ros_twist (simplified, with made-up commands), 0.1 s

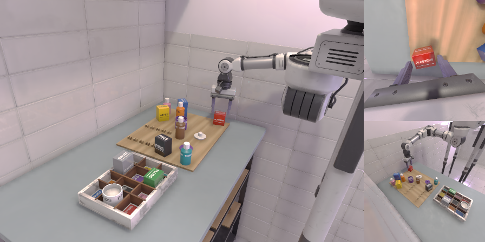R 638 -321 79, 0 0 -100, 91 41 0, 64. Base. Camera 140 711 562, 52 -74 -44, -80 -60 6

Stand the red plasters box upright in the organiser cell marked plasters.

twist: {linear: {x: 0.000, y: 0.003, z: -0.053}, angular: {x: 0.00, y: 0.00, z: 0.00}}
gripper: {position: 0.064}
cmd_vel: {linear: {x: 0.000, y: 0.000}, angular: {z: 0.00}}
